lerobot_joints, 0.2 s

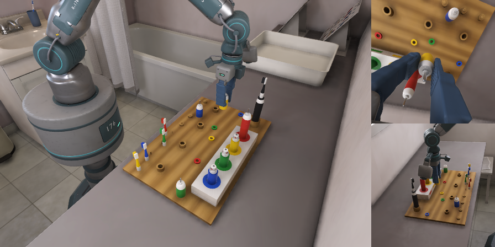R joints -7 35 92 1 53 24, 617 78 160, 0 2 -100, 30 95 2, 27. Torso joints 189. Camera 666 -603 616, -21 73 -65, 96 28 0
{"j1.pos": -7.1, "j2.pos": 35.1, "j3.pos": 92.0, "j4.pos": 1.4, "j5.pos": 52.9, "j6.pos": 23.8, "grip.pos": 30, "t1.pos": 188.7}

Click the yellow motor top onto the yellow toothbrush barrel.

{"j1.pos": -2.4, "j2.pos": 36.5, "j3.pos": 87.2, "j4.pos": 1.5, "j5.pos": 55.9, "j6.pos": 19.1, "grip.pos": 0, "t1.pos": 188.7}
